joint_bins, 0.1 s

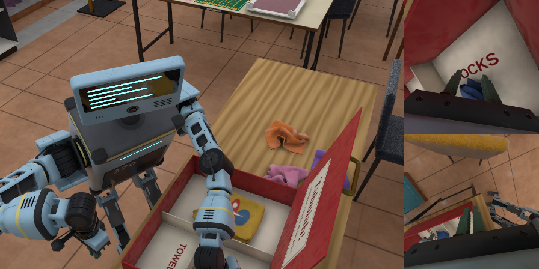R joints 150 60 -101 117 -68 99 128, 419 -289 1050, -2 -1 -100, -94 -33 2, 7. L joints 122 -10 -120 40 -84 86 33, 642 53 850, 10 38 -92, -25 -89 -39, 45. Torso joints 383. Base. Camera 1085 -373 2056, -61 42 -67, 57 82 0

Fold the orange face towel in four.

128 128 128 128 128 128 128 20 133 137 133 137 133 127 128 104 128 128 128 128
